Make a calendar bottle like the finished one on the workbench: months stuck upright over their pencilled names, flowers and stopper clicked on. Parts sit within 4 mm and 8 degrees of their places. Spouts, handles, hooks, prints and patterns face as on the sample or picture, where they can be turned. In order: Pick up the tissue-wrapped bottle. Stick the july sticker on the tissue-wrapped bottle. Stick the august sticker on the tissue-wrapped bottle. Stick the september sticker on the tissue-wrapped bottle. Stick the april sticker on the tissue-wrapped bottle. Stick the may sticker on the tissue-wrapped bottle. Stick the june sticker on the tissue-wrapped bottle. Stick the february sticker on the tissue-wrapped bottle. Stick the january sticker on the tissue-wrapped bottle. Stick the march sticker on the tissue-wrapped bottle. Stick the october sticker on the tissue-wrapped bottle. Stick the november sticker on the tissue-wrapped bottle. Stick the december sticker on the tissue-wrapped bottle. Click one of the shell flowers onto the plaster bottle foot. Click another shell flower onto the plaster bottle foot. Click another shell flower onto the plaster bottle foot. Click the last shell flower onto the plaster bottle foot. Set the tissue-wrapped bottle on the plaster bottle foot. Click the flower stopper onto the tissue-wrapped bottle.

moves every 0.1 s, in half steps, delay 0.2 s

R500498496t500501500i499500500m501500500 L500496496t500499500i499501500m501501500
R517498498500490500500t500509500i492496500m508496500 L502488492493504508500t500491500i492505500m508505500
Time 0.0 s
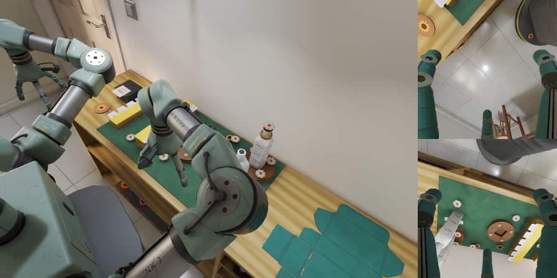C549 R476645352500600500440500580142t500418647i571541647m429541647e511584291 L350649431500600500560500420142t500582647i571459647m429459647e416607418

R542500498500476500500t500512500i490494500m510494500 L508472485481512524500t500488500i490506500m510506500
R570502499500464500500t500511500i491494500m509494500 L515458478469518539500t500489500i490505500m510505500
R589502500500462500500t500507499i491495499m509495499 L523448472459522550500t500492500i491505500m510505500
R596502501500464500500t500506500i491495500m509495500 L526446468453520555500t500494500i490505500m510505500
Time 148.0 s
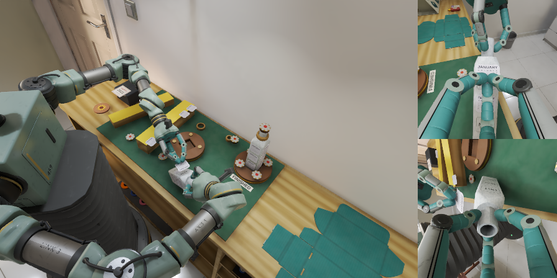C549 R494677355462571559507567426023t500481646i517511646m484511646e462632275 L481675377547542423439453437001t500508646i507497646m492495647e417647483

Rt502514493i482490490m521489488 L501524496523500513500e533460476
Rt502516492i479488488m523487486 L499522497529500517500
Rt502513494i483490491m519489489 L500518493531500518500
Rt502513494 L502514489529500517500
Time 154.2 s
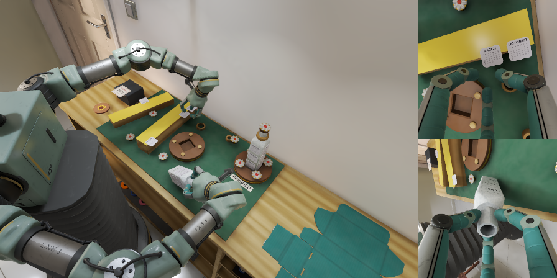C549 R494677355461571559507567426023t500481646i517511646m483511646e462632274 L486693464462589525529486595030t500523647i520488646m480489647e440622456

Rt501513494 L494502501507494500500
Rt501513494
Rt501513494 L496498499500500500500
Rt501513494 L496498499
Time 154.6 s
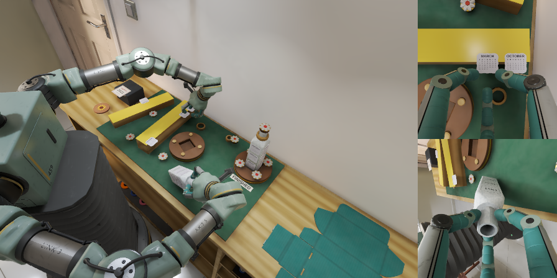C549 R494677355461571559507567426023t500481646i517511646m483511646e462632274 L485695466459586529516475596030t500523647i520488646m480489647e441624454

Rt501513494
Rt501513494 L494500501
Rt501513494 L487510506
Rt501513494 L481522511501500498500
Rt501513494 L477530513
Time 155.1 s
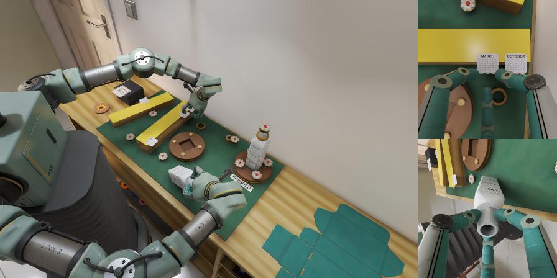C549 R494677355461571559507567426023t500481646i517511646m483511646e462632274 L485696466459586529516475596030t500523647i520488646m480489647e441624454

Rt501513494 L478530514
Rt501513494 L481526511
Rt501513494 L486520507t500497500i498502500m503501500
Rt501513494 L488512504t500497499i497502499m504502498
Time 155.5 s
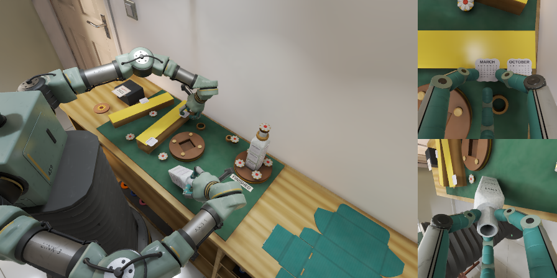C549 R494677355461571559507567426023t500481646i517511646m483511646e462632274 L482701469459586530516475595030t500523647i520488646m480489647e439626458

Rt501513494 L492504502t500497500i498501500m503502500
Rt501513494 Lt500499500m501501500
Rt501513494 L494494501t500497499i497502499m503502499
Rt501513494 L497494501t500497499i497502499m504502498
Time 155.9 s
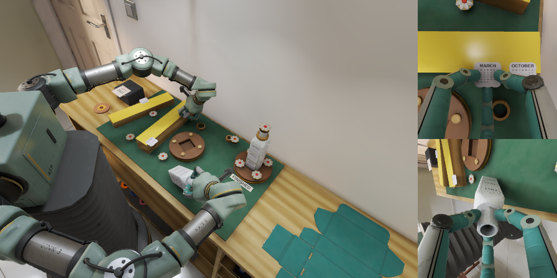C549 R494677355461571559507567426023t500481646i517511646m483511646e462632274 L481703469459586530516475595023t500519646i517490646m483490646e438627460

Rt501513494 L498494499
Rt501513494 L501494496
Rt501513494 L502496494t500499501i500500502m499500502
Rt501513494 L502496494t500498501i499501502m501500502
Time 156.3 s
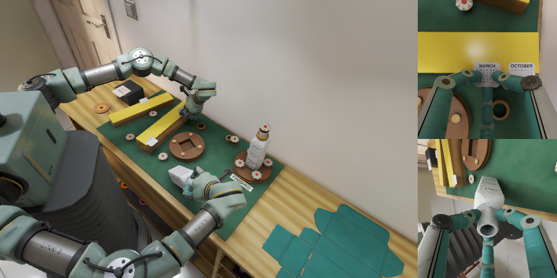C549 R494677355461571559507567426023t500481646i517511646m483511646e462632274 L481703469460587530516475595017t500517645i515492645m487492645e438627459

Rt501513494 Lt500497501i498501501m502501502
Rt501513494 Lt500496500i495503500m504502500
Rt501513494 Lt500495500i495503500m505503500
Rt501513494 Lt500495500i495503500m505503500
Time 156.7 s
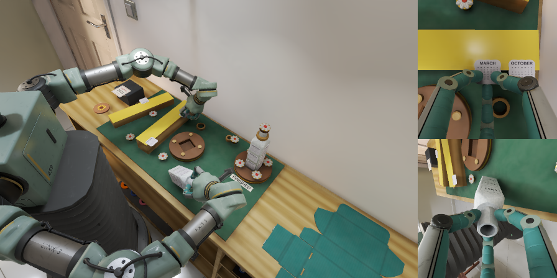C549 R494677355461571559507567426023t500481646i517511646m483511646e462632274 L482702469459586530516475595012t500514647i513493647m488493647e439627459

Rt501513494 Lt500495500i495503500m505503500
Rt501513494 Lt500500499i495503500m505503500
Rt501513494 Lt500498499i497501499m503502498
Rt501513494 Lt500496498i495502496m506504496
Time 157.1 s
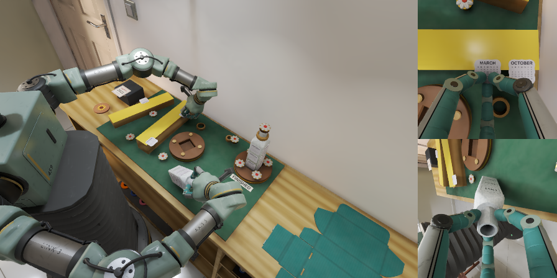C549 R494677355461571559507567426023t500481646i517511646m483511646e462632274 L482702469460587530516475595004t500510647i509496648m491495648e439627458

Rt501513494
Rt501513494 L493496503
Rt501513494 L492492504
Rt501513494 L491486503
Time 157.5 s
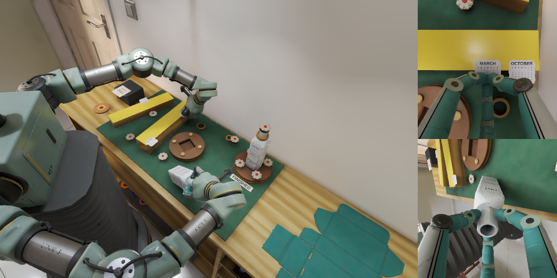C549 R494677355461571559507567426023t500481646i517511646m483511646e462632274 L481702469460586530516475595002t500509646i508496646m492495647e439627459

Rt501513494 L491480503
Rt501513494 L494466501
Rt501513494 L498456499496502499500
Rt501513494 L498458492481520499500
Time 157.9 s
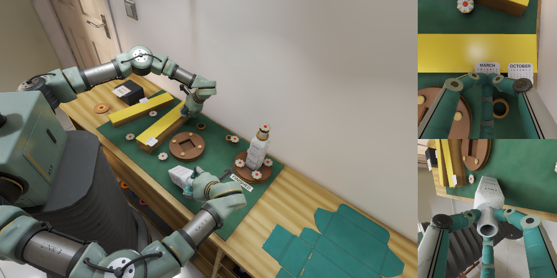C549 R494677355461571559507567426023t500481646i517511646m483511646e462632274 L481699470459586530516475595001t500508646i507496646m492495647e437624460

Rt501513494 L494466484466538501500
Rt501513494 L491476474452556499500
Rt501513494 L489484466447564496500
Rt501513494 L487488458445570492500
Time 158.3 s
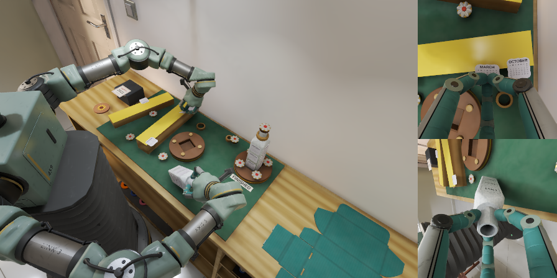C549 R494677355461571559507567426023t500481646i517511646m483511646e462632274 L481693467464591522534491594001t500508646i507496646m492495647e434619464

Rt501513494 L486490452446572488500
Rt501513494 L487492448448574484500
Rt501513494 L486494445453574480500
Rt501513494 L484494441455574477500
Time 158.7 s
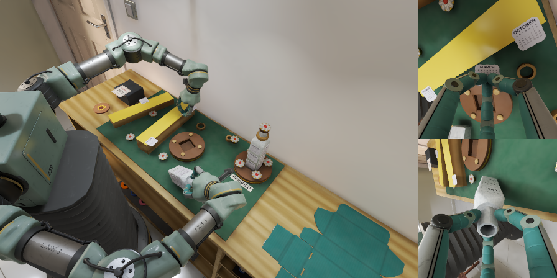C549 R494677355461571559507567426023t500481646i517511646m483511646e462632274 L479692459476597503571515568001t500508646i507496646m492495647e426618474

Rt501513494 L483494438457574474500
Rt501513494 L483494436458574469500
Rt501513494 L483496436462574467500
Rt501513494 L484496434465574462500
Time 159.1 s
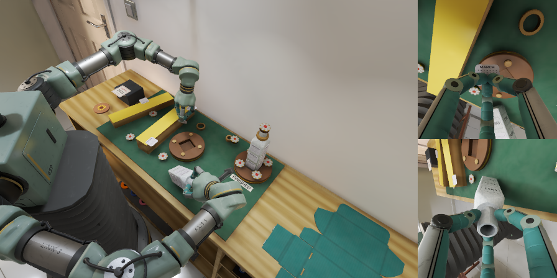C549 R494677355461571559507567426023t500481646i517511646m483511646e462632274 L477692447488598485596515524001t500508646i507496646m492495647e419621482

Rt501513494 L484498434467572459500
Rt501513494 L485496432471572454500
Rt501513494 L484498434473570451500
Rt501513494 L483498431475570447500
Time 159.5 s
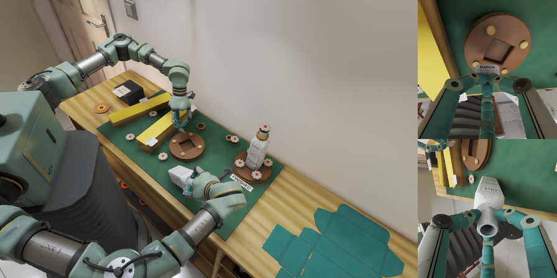C549 R494677355461571559507566426023t500481646i517511646m483511646e462632275 L475692435502595468597491479001t500508646i507496646m492495647e412627487

Rt501513494 L482498433477568444500
Rt501513494 L485498432481566442500
Rt501513494 L484498434483564438500
Rt501513494 L486498435486560435500
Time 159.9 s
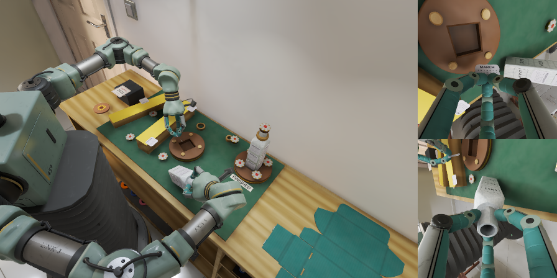C549 R494677355461571559507566426023t500481646i517511646m483511646e462632275 L473691423515586451571456445001t500508646i507496646m492495647e406634491

Rt501513494 L486500435488558432500
Rt501513494 L487500436492554430500
Rt501513494 L488502439496552427500
Rt501513494 L488500442498550424500e486538503
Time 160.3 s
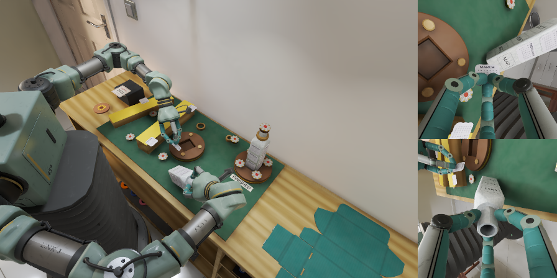C549 R494677355461571559507566426023t500481646i517511646m483511646e462632275 L472692411527573438524432431001t500508646i507496646m492495647e402641494

Rt501513494 L489502445499546422500e487538501
Rt501513494 L491502448500542421500e488540499
Rt501513494 L493504452503538420500e494542494
Rt501513494i482490490 L497506457503530430500
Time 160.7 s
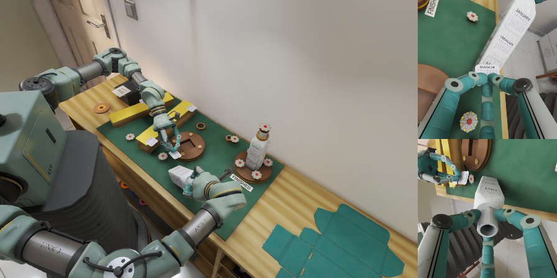C549 R494677355461571559507566426023t500481646i517511646m483511646e462632275 L470692401539557427471433432001t500508646i507496646m492495647e399647494

Rt501513494 L501508462505522443500
Rt501513494 L502506475502514465500
Rt501513494
Rt501513494
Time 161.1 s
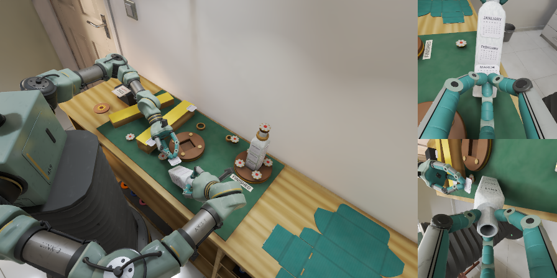C549 R494677355461571559507566426023t500481646i517511646m483511646e462632275 L471693394545543422438452438001t500508646i507496646m492495647e399654493

Rt501513494
Rt501513494m519491490
Rt501513494 L498498496
Rt501513494 L503508492503500502500
Rt501513494 L506520487506502502500
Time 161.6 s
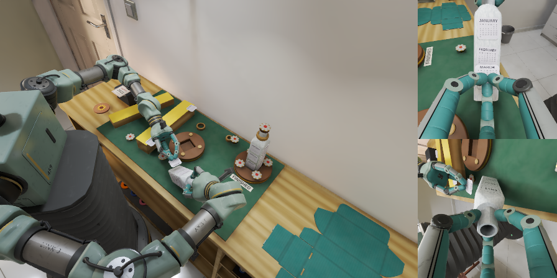C549 R494677355461571559507566426023t500481646i517511646m483511646e462632275 L471693394545542421437452439001t500508646i507496646m492495647e399654493

Rt501513494 L504526491513502506500
Rt501513494 L500526493519502511500
Rt501513494 L499522494526500515500
Rt501513494 L500520493532500517500
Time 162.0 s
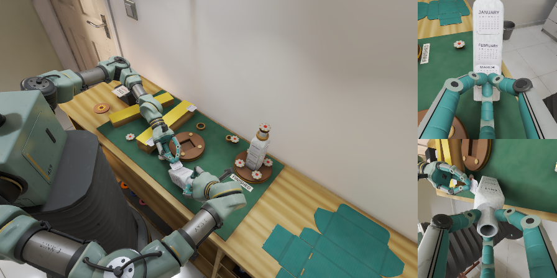C549 R494677355461571559507566426023t500481646i517511646m483511646e462632275 L472698393543548424438454436001t500508646i507496646m492495647e403654491

Rt501513494 L503516492530500516500
Rt501513494 L504512491529500514500
Rt501513494 L502510489521498512500
Rt501513494 L502504489516500508500
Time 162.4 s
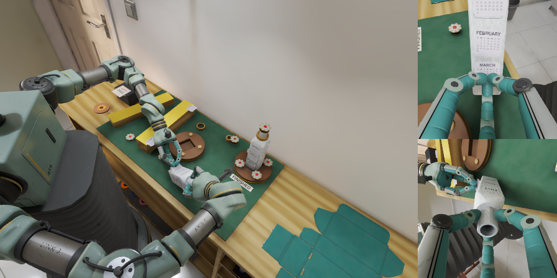C549 R494677355461571559507566426023t500481646i517511646m483511646e462632275 L473702392537565434442461429001t500508646i507496646m492495647e410650487

Rt501513494 L501504491510500507500
Rt501513494i483489490 L500504493507500504500
Rt501513494
Rt501514493i482488489m521490488 L499502494
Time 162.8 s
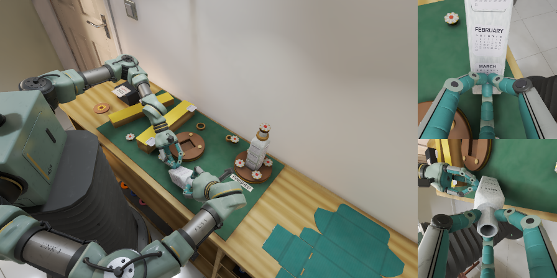C549 R494677355461571559507566426023t500481646i517511646m483511646e462632275 L473703391534572439444464425001t500508646i507497646m493495646e415648484

Rt501516492i479487487m523489486
Rt501518490i477485485m525487484
Rt501519490i476485484m527487483 L497496498
Rt501519490 L494494501
Rt501519490i477485485 L491496506
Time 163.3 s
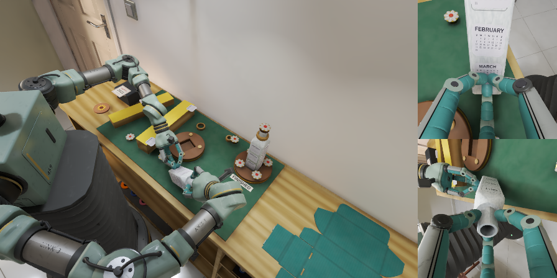C549 R494677355461571559507566426023t500482645i516511646m483511646e462632275 L474703391534572440444464425000t500508646i507497645m493495646e415648484

Rt501516492i481487489m523488486 L492498509
Rt501512494i485490492m519490489
Rt501515493i480488488m522489487 L494498506
Rt501517492i477486486m524487485 Li496501499m505502498
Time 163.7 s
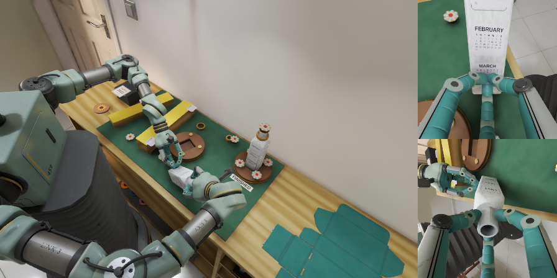C549 R494677355461571559507566426023t500482645i517511646m484512646e462632275 L473703391534572440444464425001t500508646i508497646m492495647e414648485

Rt502519490i475485484m526486483
Rt502519490
Rt502519490 L497498501i497500499m504502498
Rt502519490 L501500496t500499499i499500499m501501499
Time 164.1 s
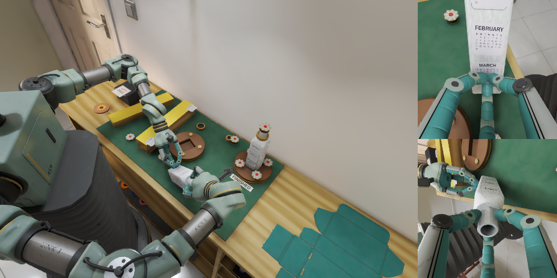C549 R494677355461571559507567426023t500482645i517511646m484512646e462632275 L473703392534572440444464425001t500509646i508497646m492495647e414648485

Rt502519490 L503502492499498502500t500501500i501500500m499500500
Rt502519490 L499508497t500502500i502499500m498499500
Rt502518490 L494516506t500504500i503498500m497498500
Rt502518490 L488522514t500505500i504497500m496498500
